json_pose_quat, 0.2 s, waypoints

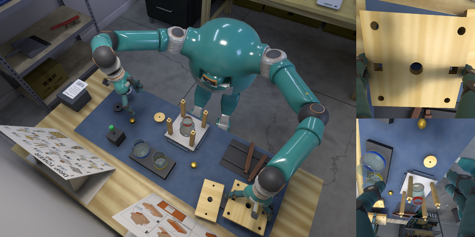R 490 -247 233, -6 25 -97, -97 -23 0, 100, tips 0 -59 145, 12 58 147, -12 58 147. L 682 292 79, 14 -1 -99, -7 -100 0, 126, tips 0 82 142, 12 -79 144, -12 -79 143. Base. Camera 913 129 943, -48 -22 -85, -37 93 -3
{"right": {"position": [0.490, -0.247, 0.233], "rotation": [0.079, -0.778, 0.615, 0.100], "gripper": 0.100, "thumb": [0.000, -0.059, 0.145], "index": [0.012, 0.058, 0.147], "middle": [-0.012, 0.058, 0.147]}, "left": {"position": [0.682, 0.292, 0.079], "rotation": [0.001, 0.997, -0.033, 0.070], "gripper": 0.126, "thumb": [0.000, 0.082, 0.142], "index": [0.012, -0.079, 0.144], "middle": [-0.012, -0.079, 0.143]}, "base": [0.000, 0.000, 0.000]}

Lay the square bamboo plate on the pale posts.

{"left": {"position": [0.655, 0.255, 0.108], "rotation": [0.005, 0.997, -0.041, 0.070], "thumb": [0.000, 0.047, 0.151], "index": [0.012, -0.050, 0.151], "middle": [-0.012, -0.055, 0.150]}}
